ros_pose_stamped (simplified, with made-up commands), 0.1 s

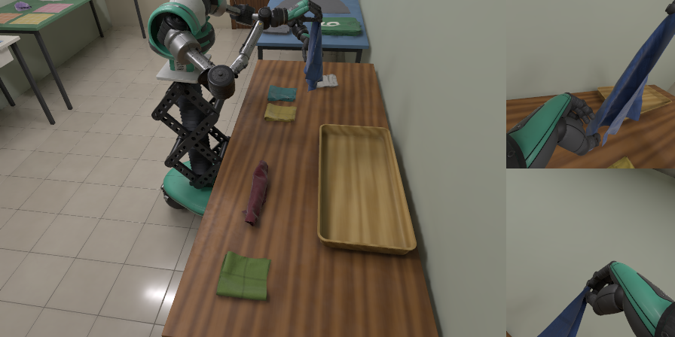R 569 -31 1217, 78 25 -57, 54 18 82, 0, tips 15 47 121, 22 55 125, 4 51 123, -12 51 122, -28 52 109. L 558 63 1006, -9 -76 -64, -99 15 -4, 26, tips 15 -26 124, 21 -68 125, 4 -68 125, -13 -68 122, -28 -70 109. Base. Camera 526 -1473 1680, -13 74 -66, 99 14 -3
right_pose: {position: {x: 0.5694, y: -0.0308, z: 1.2166}, orientation: {x: 0.520, y: 0.719, z: 0.373, w: 0.272}}
right_gripper: {position: 0.0000}
right_thumb: {thumb_x: 0.0152, thumb_y: 0.0468, thumb_z: 0.1210}
right_index: {index_x: 0.0219, index_y: 0.0552, index_z: 0.1249}
right_middle: {middle_x: 0.0040, middle_y: 0.0515, middle_z: 0.1229}
right_ring: {ring_x: -0.0121, ring_y: 0.0510, ring_z: 0.1219}
right_little: {little_x: -0.0275, little_y: 0.0523, little_z: 0.1094}
left_pose: {position: {x: 0.5576, y: 0.0634, z: 1.0062}, orientation: {x: 0.584, y: -0.692, z: 0.292, w: 0.308}}
left_gripper: {position: 0.0264}
left_thumb: {thumb_x: 0.0148, thumb_y: -0.0262, thumb_z: 0.1243}
left_index: {index_x: 0.0211, index_y: -0.0677, index_z: 0.1254}
left_middle: {middle_x: 0.0039, middle_y: -0.0675, middle_z: 0.1251}
left_ring: {ring_x: -0.0127, ring_y: -0.0681, ring_z: 0.1219}
left_little: {little_x: -0.0278, little_y: -0.0702, little_z: 0.1089}
base: {forward: 0.0000, left: 0.0000, turn_left: 0.000}

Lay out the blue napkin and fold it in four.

right_pose: {position: {x: 0.5690, y: -0.0308, z: 1.2169}, orientation: {x: 0.520, y: 0.718, z: 0.374, w: 0.272}}
right_gripper: {position: 0.0001}
right_thumb: {thumb_x: 0.0177, thumb_y: 0.0591, thumb_z: 0.1153}
right_index: {index_x: 0.0201, index_y: 0.0440, index_z: 0.1203}
right_middle: {middle_x: 0.0042, middle_y: 0.0507, middle_z: 0.1223}
right_little: {little_x: -0.0274, little_y: 0.0527, little_z: 0.1094}
left_pose: {position: {x: 0.5575, y: 0.0634, z: 1.0062}, orientation: {x: 0.584, y: -0.692, z: 0.291, w: 0.308}}
left_gripper: {position: 0.0272}
left_thumb: {thumb_x: 0.0149, thumb_y: -0.0257, thumb_z: 0.1243}
left_index: {index_x: 0.0210, index_y: -0.0682, index_z: 0.1254}
left_middle: {middle_x: 0.0039, middle_y: -0.0683, middle_z: 0.1251}
left_ring: {ring_x: -0.0126, ring_y: -0.0685, ring_z: 0.1219}
left_little: {little_x: -0.0278, little_y: -0.0706, little_z: 0.1089}
